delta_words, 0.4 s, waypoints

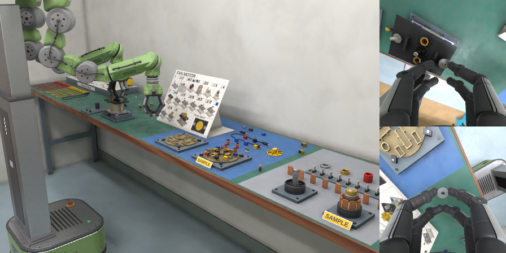R -185 532 1895, -1 100 -1, -99 -1 -15, 17, tips 19 -16 147, 18 17 147, -18 6 143, -18 -6 143. L -397 505 2138, 0 100 1, 90 1 -43, 24, tips 18 16 146, 18 -24 149, -18 -16 147, -18 16 147. Base. Camera 641, 0 30 95, 100 2 0

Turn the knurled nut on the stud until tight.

R near 1 tipaway 0 close 15t500512495i500482493m500494497r500506497 L right 16 near 1 ccw 51 close 7t500500500i500507498m500500500r500501500 B500500500
